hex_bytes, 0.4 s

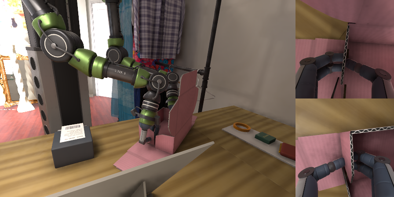R 25 352 505, 10 98 18, 52 -21 83, 0, tips 0 -6 127, 12 8 129, -12 8 130. L 197 358 677, 43 88 -19, -53 7 -85, 0, tips 0 7 128, 12 -7 129, -12 -7 129. Base. Camera 1174, 1 32 95, 100 -4 0

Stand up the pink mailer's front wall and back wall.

8017FC806800800800FFF8007F38118008008008008008008108017FF8119977EEFFF800800800800800800800800800800800800
